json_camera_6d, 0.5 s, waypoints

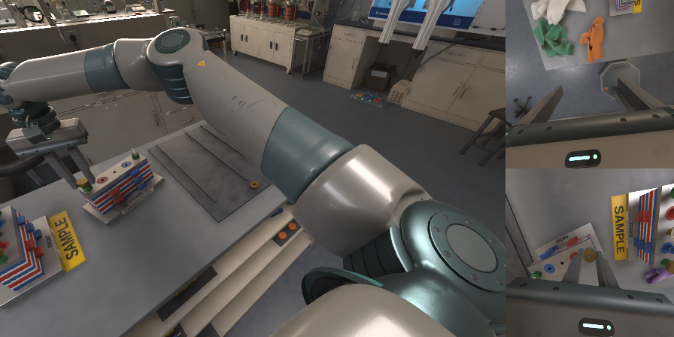R -458 33 597, -1 74 67, -90 30 -33, 29. L -500 207 52, 0 74 67, 73 -47 50, 128. Base. Head -43 42. Camera 570, 0 -74 -67
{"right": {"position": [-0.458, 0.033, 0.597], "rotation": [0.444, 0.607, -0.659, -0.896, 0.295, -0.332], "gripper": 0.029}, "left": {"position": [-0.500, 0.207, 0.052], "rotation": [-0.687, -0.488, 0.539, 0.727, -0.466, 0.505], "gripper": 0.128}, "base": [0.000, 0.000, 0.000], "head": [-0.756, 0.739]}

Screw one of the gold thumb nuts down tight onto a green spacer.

{"right": {"position": [-0.458, 0.033, 0.597], "rotation": [-0.682, 0.492, -0.541, -0.731, -0.463, 0.500], "gripper": 0.015}, "left": {"position": [-0.500, 0.207, 0.052], "rotation": [-0.687, -0.488, 0.539, 0.727, -0.466, 0.504], "gripper": 0.128}, "base": [0.000, 0.000, 0.000], "head": [-0.754, 0.739]}
